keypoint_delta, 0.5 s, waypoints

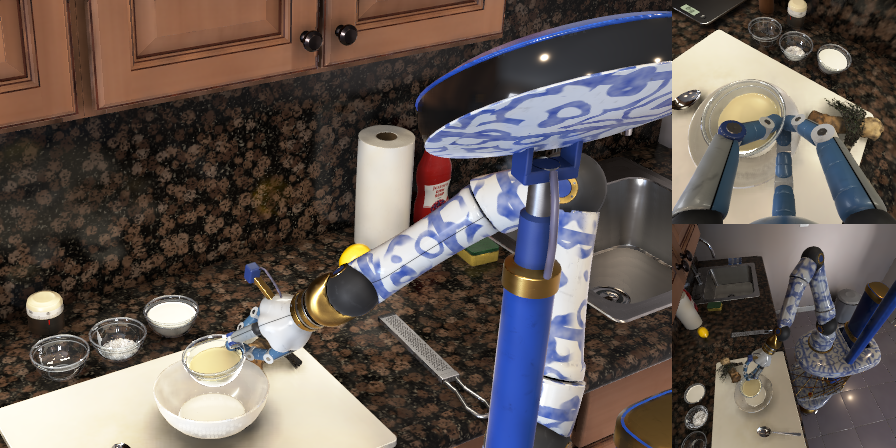R -119 968 1419, -67 64 39, 68 30 67, 0, tips 0 -11 145, 4 1 146, -5 3 146. Camera 1100, 1 47 88, 100 -3 0

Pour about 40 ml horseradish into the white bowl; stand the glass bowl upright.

R470468466534515539573484578t500522486i470484474m528484475
